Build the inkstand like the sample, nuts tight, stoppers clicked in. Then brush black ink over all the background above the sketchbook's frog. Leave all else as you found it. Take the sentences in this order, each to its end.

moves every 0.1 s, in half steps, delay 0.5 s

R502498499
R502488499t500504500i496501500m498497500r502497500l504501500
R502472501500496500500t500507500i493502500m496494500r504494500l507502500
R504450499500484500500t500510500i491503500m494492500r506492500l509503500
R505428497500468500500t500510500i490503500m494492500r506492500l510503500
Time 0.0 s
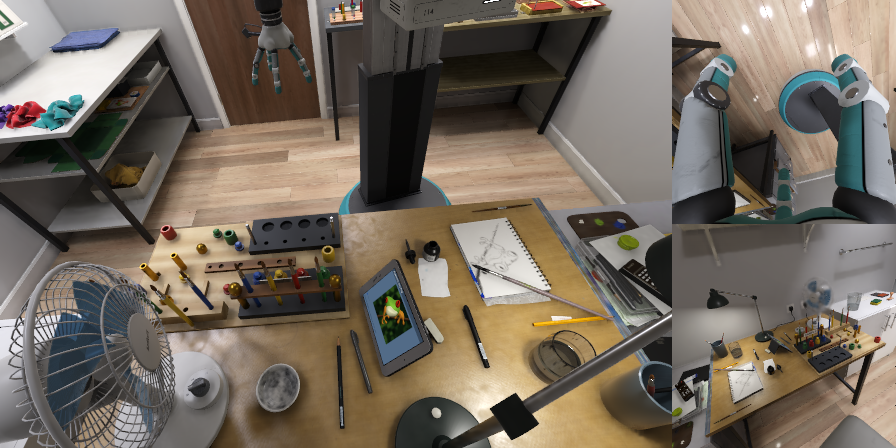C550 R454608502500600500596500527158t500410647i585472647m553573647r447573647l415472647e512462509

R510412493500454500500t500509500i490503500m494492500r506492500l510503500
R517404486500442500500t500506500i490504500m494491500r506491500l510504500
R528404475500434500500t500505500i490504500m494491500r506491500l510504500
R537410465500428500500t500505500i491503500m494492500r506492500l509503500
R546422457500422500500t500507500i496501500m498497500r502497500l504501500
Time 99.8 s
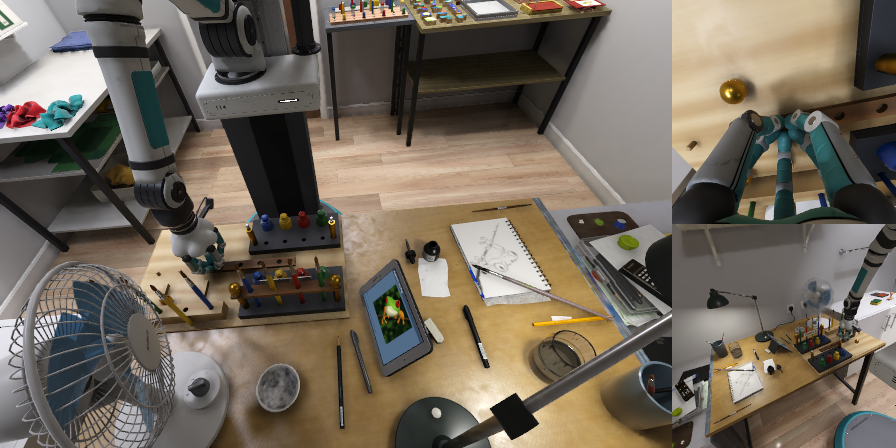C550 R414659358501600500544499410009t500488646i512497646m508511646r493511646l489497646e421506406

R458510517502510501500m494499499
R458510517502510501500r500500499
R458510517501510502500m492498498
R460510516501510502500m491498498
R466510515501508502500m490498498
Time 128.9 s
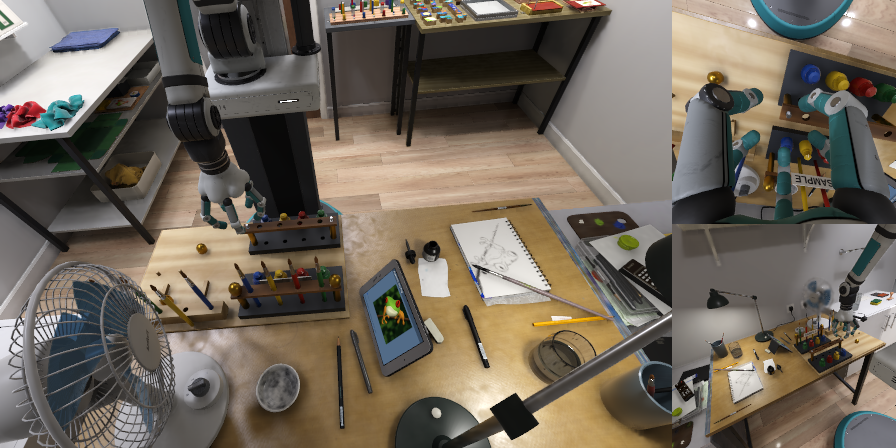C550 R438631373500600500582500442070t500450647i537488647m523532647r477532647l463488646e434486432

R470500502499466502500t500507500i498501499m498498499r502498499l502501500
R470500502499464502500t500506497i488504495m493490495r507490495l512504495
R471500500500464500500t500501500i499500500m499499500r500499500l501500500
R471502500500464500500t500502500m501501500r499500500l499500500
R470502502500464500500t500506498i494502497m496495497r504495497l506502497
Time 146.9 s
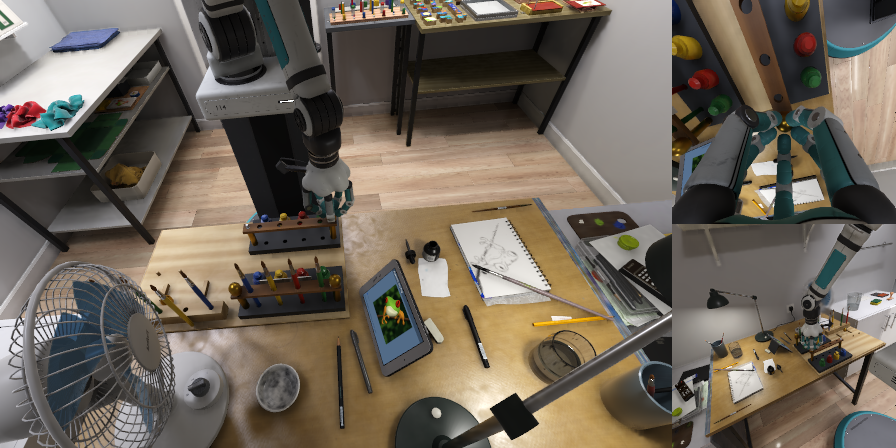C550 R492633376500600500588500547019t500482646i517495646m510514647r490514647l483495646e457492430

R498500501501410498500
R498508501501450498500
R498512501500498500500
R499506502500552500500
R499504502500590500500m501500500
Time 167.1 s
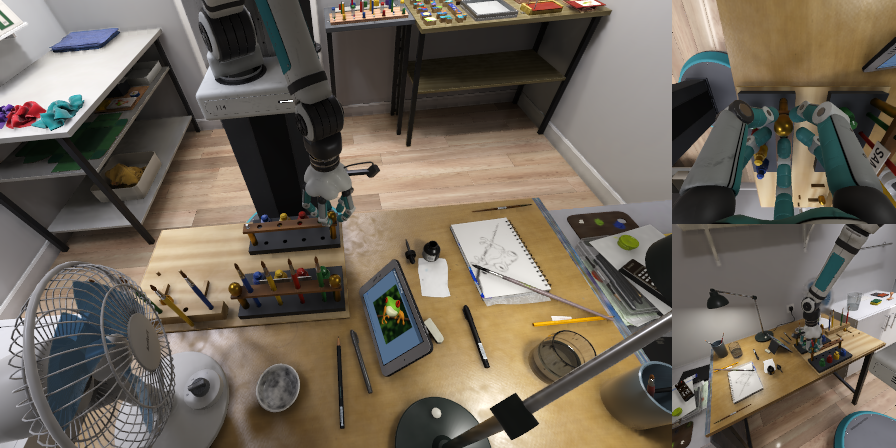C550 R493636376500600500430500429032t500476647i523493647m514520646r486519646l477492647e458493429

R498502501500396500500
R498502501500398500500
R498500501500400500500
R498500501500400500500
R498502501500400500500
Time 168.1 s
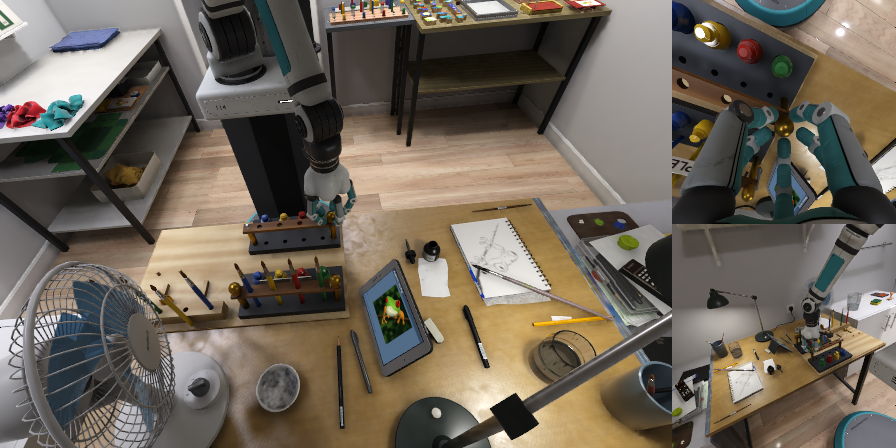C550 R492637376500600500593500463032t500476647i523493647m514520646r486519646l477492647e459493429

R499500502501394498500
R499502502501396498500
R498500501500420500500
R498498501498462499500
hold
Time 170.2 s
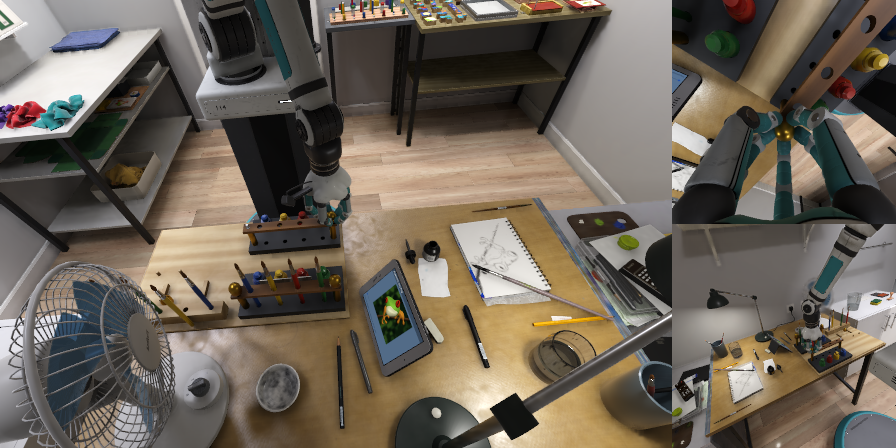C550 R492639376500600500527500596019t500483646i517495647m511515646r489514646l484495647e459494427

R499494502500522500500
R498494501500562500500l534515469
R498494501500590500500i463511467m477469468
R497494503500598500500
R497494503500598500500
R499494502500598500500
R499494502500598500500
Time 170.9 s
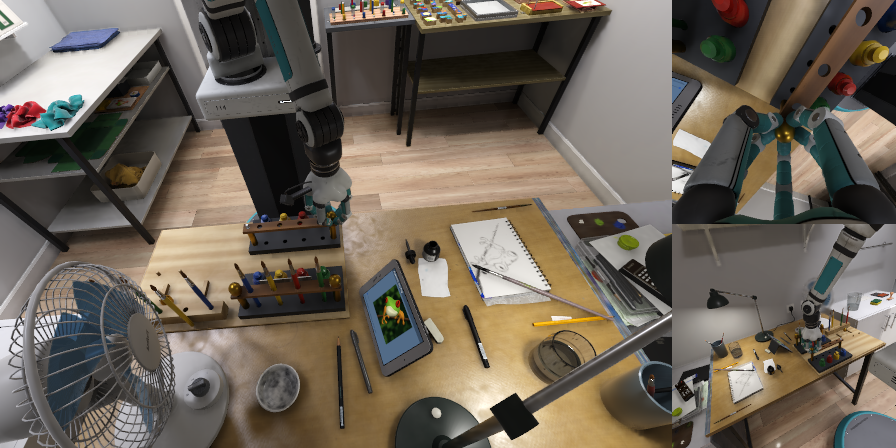C550 R492639376500600500540500592018t500484645i516496646m511514645r490514645l485494645e459494427

R499494502498598499500
R499494502498598499500
R499494502500598500500m476470468
R499494502500600500500
R499494502500600500500
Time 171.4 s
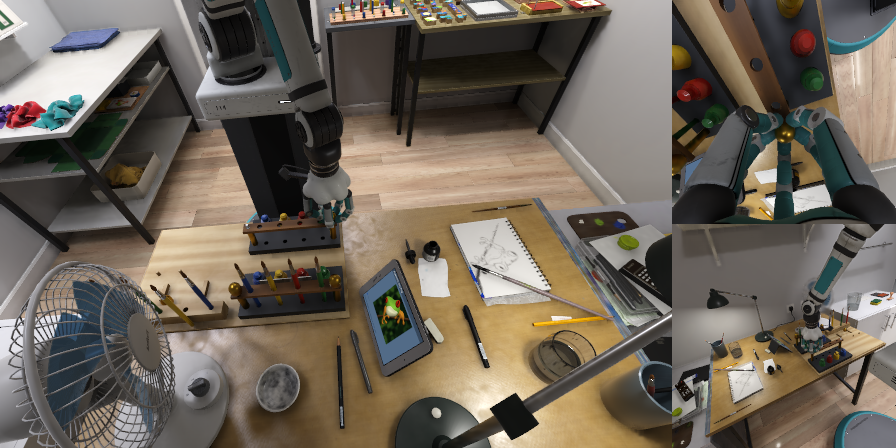C550 R492639376500600501597500523018t500484645i516495646m511514645r490514645l485495645e459494427

R499494502500590500500
R499494502500572500500
R499494502498556499500
R498494501498542499500
R498494499500530500500
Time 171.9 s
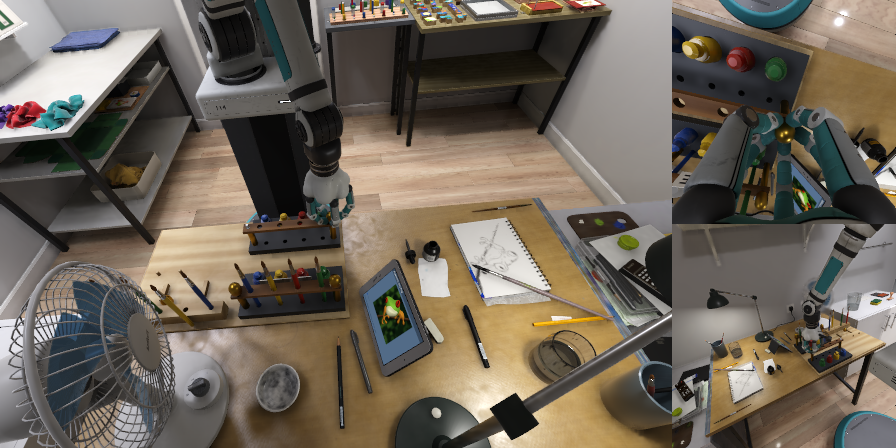C550 R492639376500600500575500434018t500484645i516495646m511514645r490514645l485495645e459494427

R498494499500522500500t500523484i466511471m476473472r520470472l532514472
R498494501500516500500t500524483i465512470m475472471r520469471l533513471
R498494501500514500500t500525482i464513468m474471469r521468469l534513469
R498494499500516500500i464513467m474471468r521468468
R498494499500516500500
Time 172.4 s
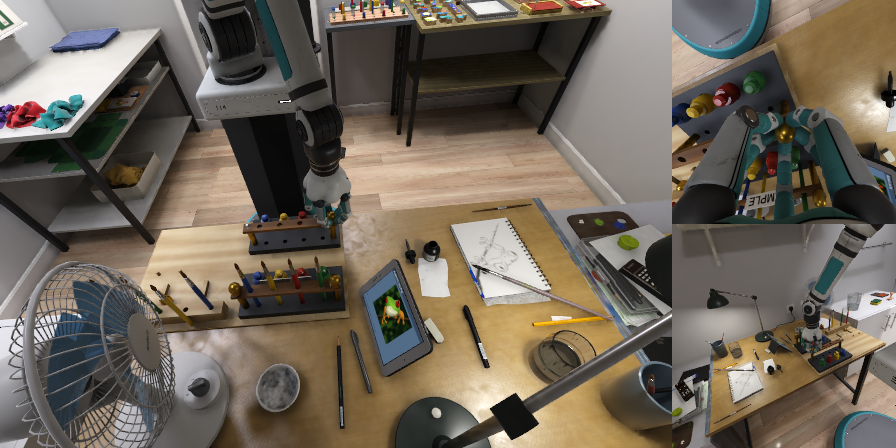C550 R492639376500600500527500404018t500484645i516495646m511514645r491515645l485495645e459494427

R498494501501516498500
R498494501499516498500
R498492499498516499500
R498492499500516500500
R498494499500516500500t501525482m473472468r520467468
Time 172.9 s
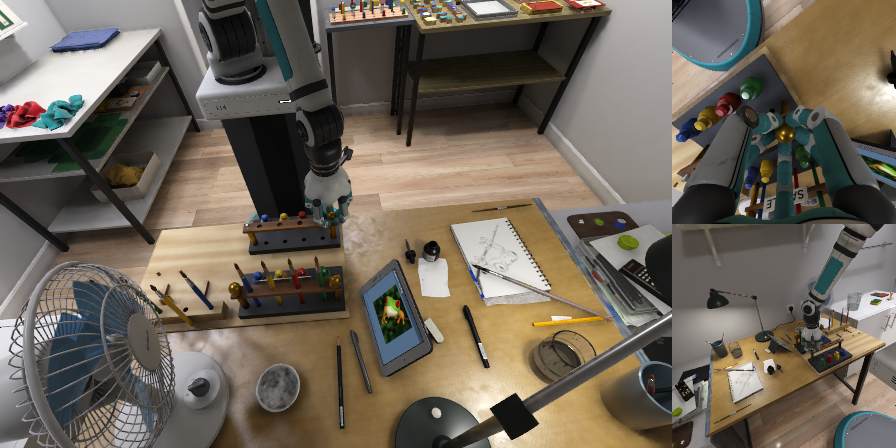C550 R492639376499600500510500401018t500484645i516495646m512514645r491515645l485496645e459494427

R498492499500516500500
R498492501500516500500
R498492501500516500500
R498492501500516500500
R498492501500516500500t501525482i464514468m472472468l535512469
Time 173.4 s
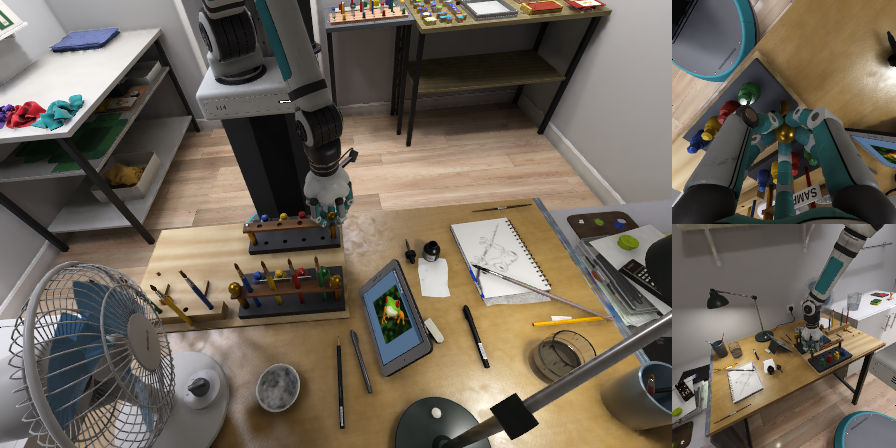C550 R492639376500600500495500400018t500484645i516495646m512514645r491514645l485496645e459494427

R498492501500516500500
R498492501500516500500
R498492501500516500500
R498492501500516500500
R498492501500512500500
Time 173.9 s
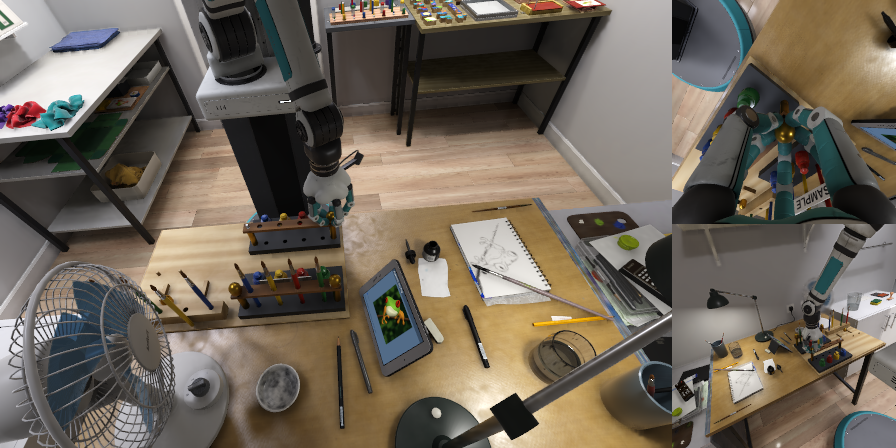C550 R492639376500600500480500402018t500484645i516495646m511514645r491514645l485496645e459494427

hold
hold
R496492501500508500500
R496492501500516500500
R498492501500518500500
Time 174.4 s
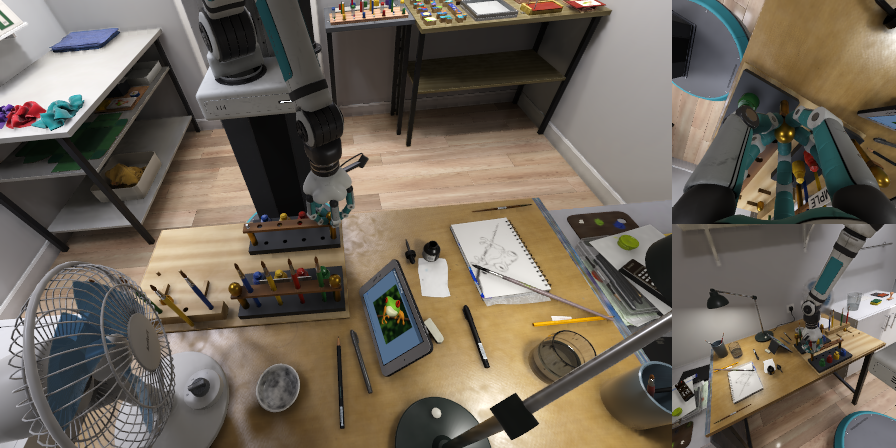C550 R492639376500600500466500406018t500484645i516495646m511514645r491514645l485495645e459494427

R498492501500516500500t501524483i465515468r520467468
R498492501500516500500
R498492501500518500500
R496492501500518500500
R496492501500516500500
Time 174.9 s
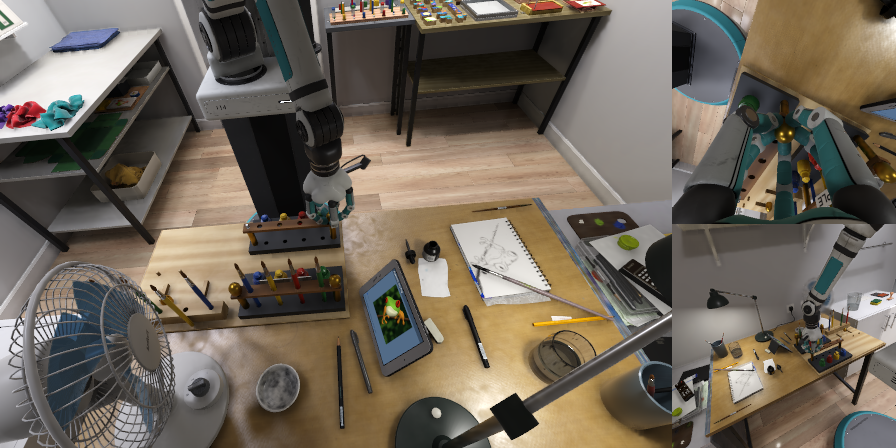C550 R492639376500600500459500409017t500484645i516495646m511514645r491514645l485495645e459494427

R496492501500516500500t501524482m472473467r520466467
R496492501500518500500t501524483m471473467
R498492501500518500500t501524483
R498492501500518500500t501524483
R496492501500518500500t501524483m471473468l535513468
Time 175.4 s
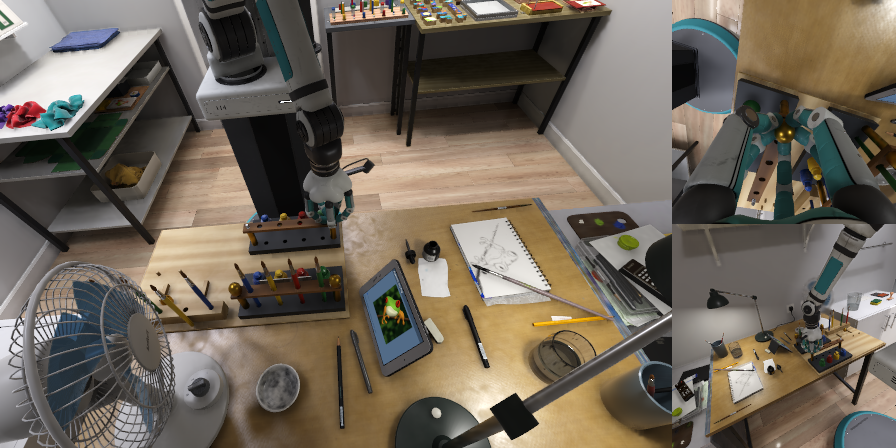C550 R492639376500600500445500416017t500484645i516495646m511514645r491514645l485495645e459494427

R496492501500518500500t501524483r519466467
R496492501500518500500t501524483l535512468
R496492501500516500500t501524483i465516468
R496492501500510500500t501524483
Rt501524483m470474468l536511468
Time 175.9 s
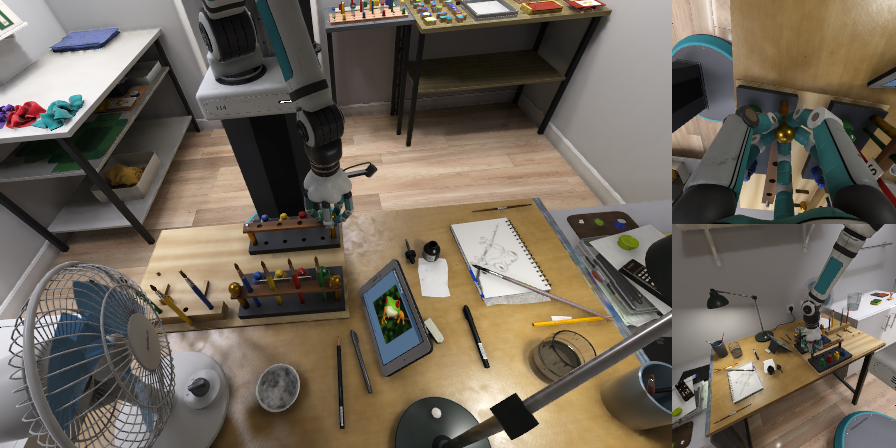C550 R492639376500600500433500425017t500484645i516495646m511514645r491514645l485495645e459494427

Rt501524483
Rt502524483
R496492501500504500500t502524483i466517468
R496492501500510500500t502524483r518465467
R496492501500516500500t502524483
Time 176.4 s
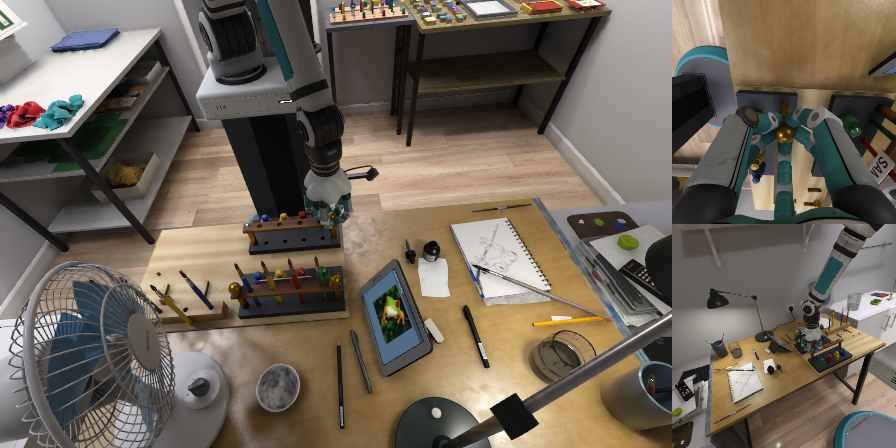C550 R492639376500600500426500433017t500484645i516494646m511514645r491514645l485495645e459494427

R496492501500518500500t502524483
R496492501500518500500t502524483m469475468l536511468
R496492501500518500500t502524483
R496492501500518500500t502524483l536510468
R496492501500518500500t502524483
R496492501500520500500t502524483i466518468
R498492501501520498500t502524483m469475467l536509468
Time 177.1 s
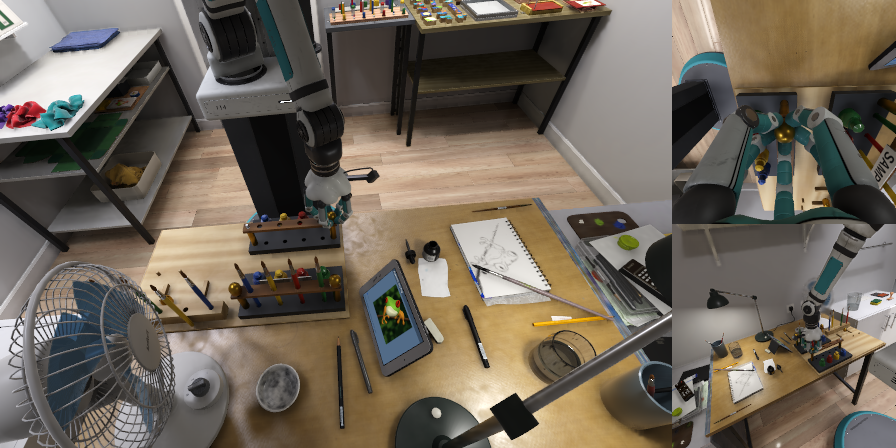C550 R492639376499600500420500440017t500484645i516495646m511514645r491514645l485496645e459494427

R498492501501520498500t502524483m469474466r516464467
R498492501500520500500t502524483i466519468l536508469
R498492501499518502500t502524483i466520467r515464467
R498492501500518500500t502524483l536507469
R498492501500520500500t502524483i467521467r514463467l536506469
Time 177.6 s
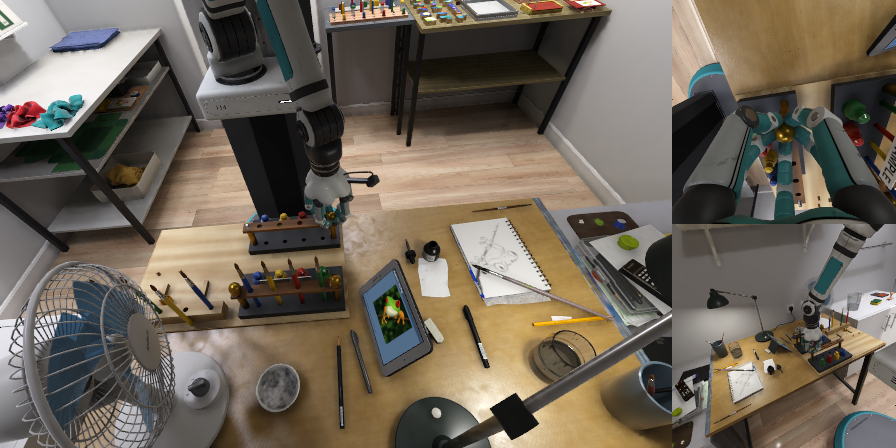C550 R492639376499600500412500452017t500484645i516493646m511514645r492514645l485496645e459494427

R498492501500520500500t502524483
R498492501500520500500t502524483i467522467r512462467l536504469
Rt502524483i467523467m471472466
Rt502524483
Rt502524483r512462467
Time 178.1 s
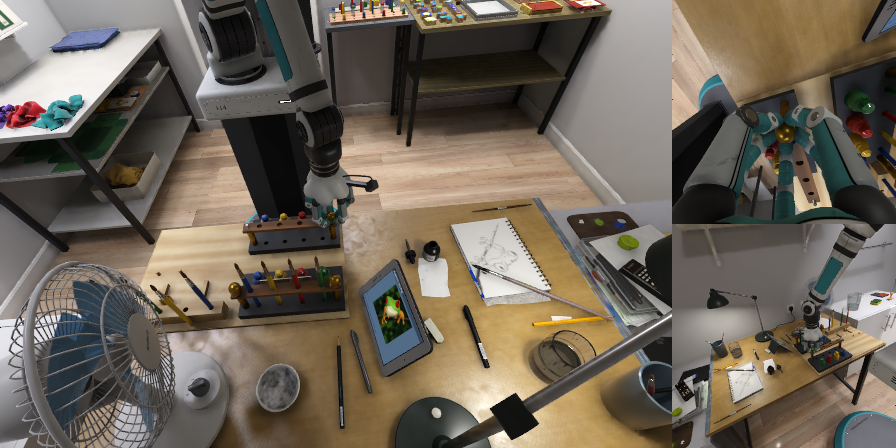C550 R492639376500600500406500465017t500484645i515493646m510515645r493515645l485498645e459494427

Rt502524483i467523466
R497492503499506502500t502524483i467524466
R497492503499512502500t502524483r511461467l537504469
R498492501500516500500t502524483
R498492501500518500500t502524483i468525466l537503470
R497492503500520500500t502524483r510461468
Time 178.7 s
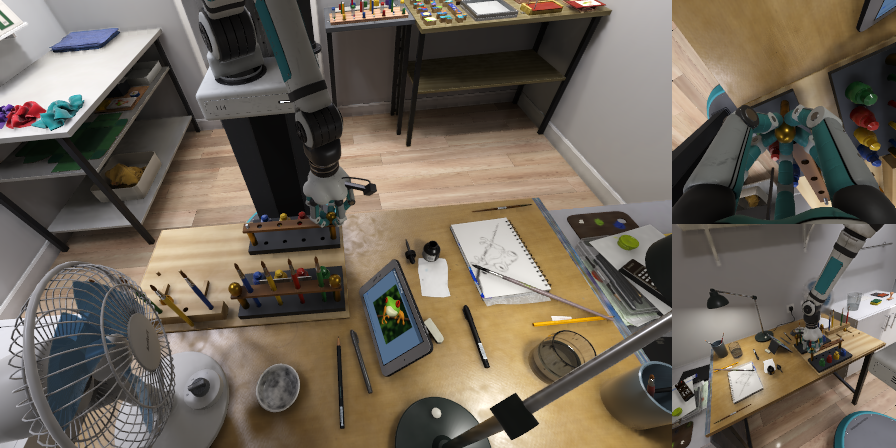C550 R492639376500600500403501475017t500484645i515493646m509515645r493515645l485497645e459494427

R497492503500520500500t502525483i468526466r509461469l537502470
R497492503500518500500t502524483r510460467
R497492503499520502500t502525483i468527466r509460468l537501470
R497492503499520502500t502524483m472472467r509460467
R497492503500518500500t502524482i468527465
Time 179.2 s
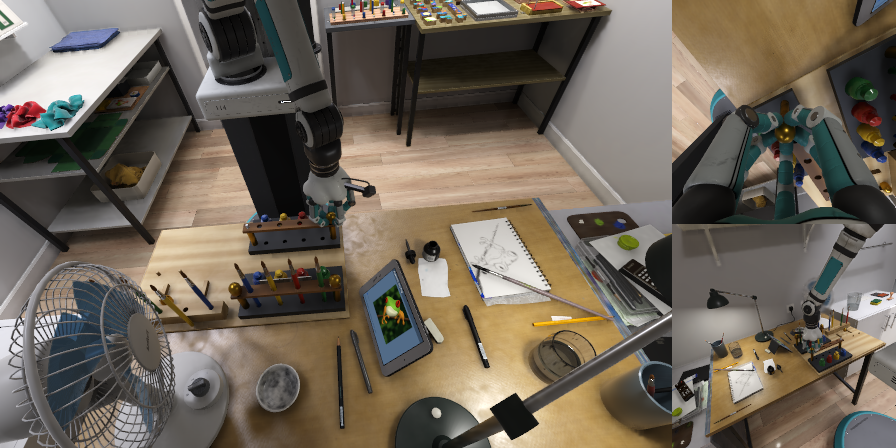C550 R492639376500600500402500482017t500484645i515493645m510515645r493515645l485498645e459494427

R495492503500520500500t502525482r508460468
R497492503500520500500t502525482i469528465
R497492503500520500500t502525483r509460467
R497492503500520500500t502524483r509460467
R497492503499520502500t502524483
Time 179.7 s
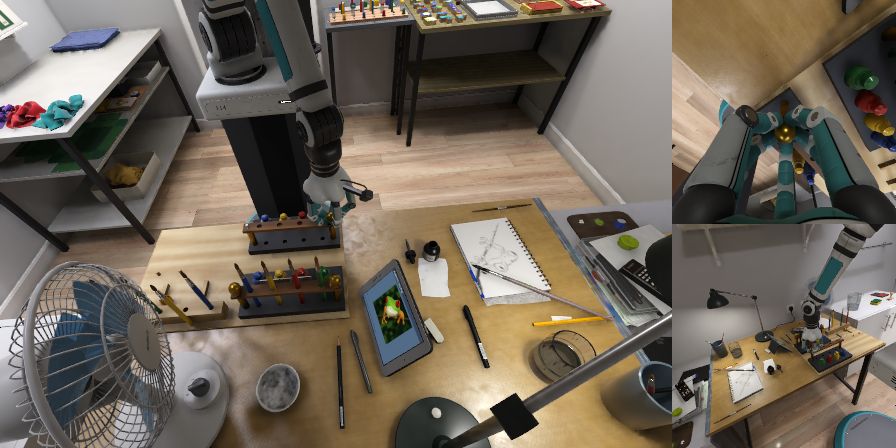C550 R492639376500600500400500496017t500484645i515493646m510515645r493515645l485497645e459494427

R497492503499518502500t502525483r509460467
R497492503500518500500t502525483r508460468l537502470
R497492503500520500500t502525483i468528465
R497492503500522500500t502525483l537501470
R497492503502520501500t502525483r507460469
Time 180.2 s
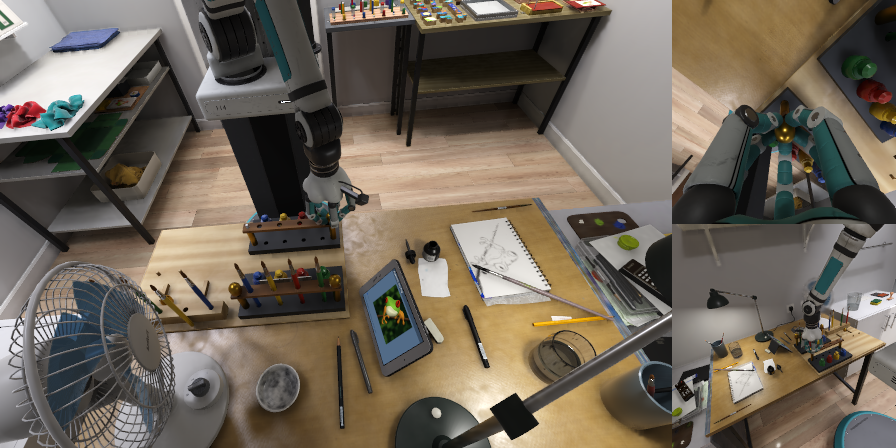C550 R492639376501600500401501510017t500484645i516494646m509515645r492514645l485496645e459494427

R497492503502520501500t502525482i469529464r506459468l538500470
R496492505500522500500t502525482l538499470
Rt502525482
R496492505500496500500t502526482i468526465m472474468l539498469
R499490504499476502500t502527481i470514472m472476469l539500469
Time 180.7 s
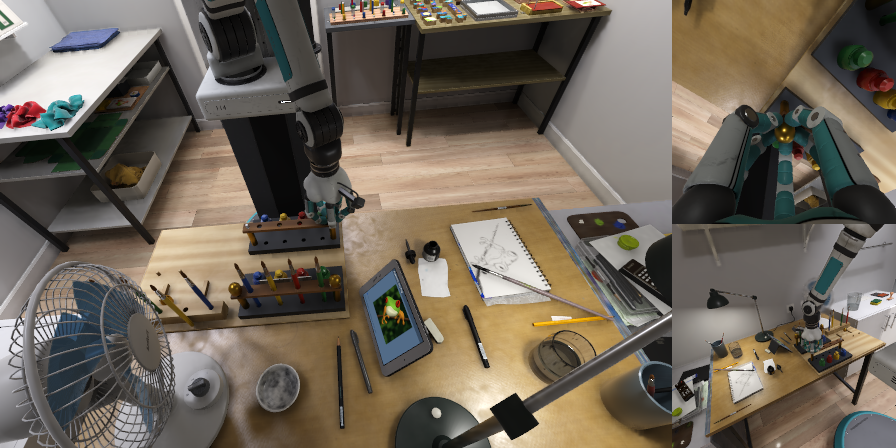C550 R492639376500600500403500523017t500484645i515494646m510514645r492515645l485497645e459494427

R496498499500504500500t500527481i477489486m500476485r525486478l527517473
Rt500520487i483487493m507484495r526495487l520518480
R496504501r526494486
Ri482488490m505483492r526492484l521516480
Rt500522486i481489489m504482491l522516479
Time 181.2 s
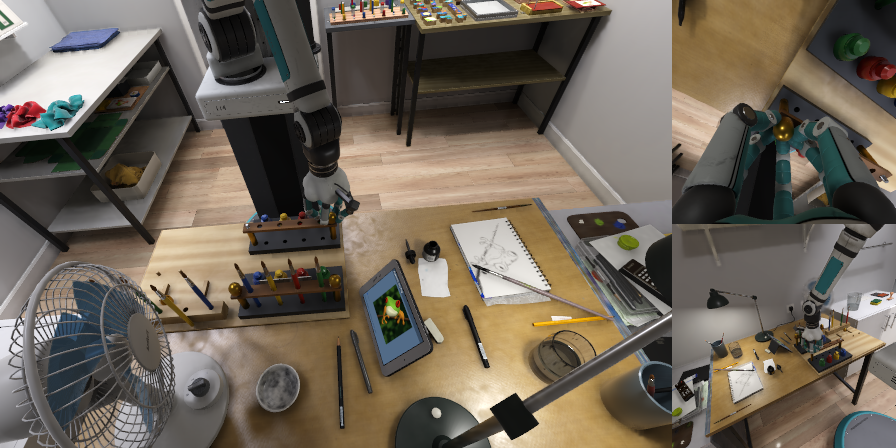C550 R492639377501600500404501530013t500483645i506517634m490510635r486498640l492492643e459494427

Rr527490482
R498500499500500500500t500523484i480489488m503481489r528489481
Rt500524484m503480489l522515479
Rr528488480
Ri479489487
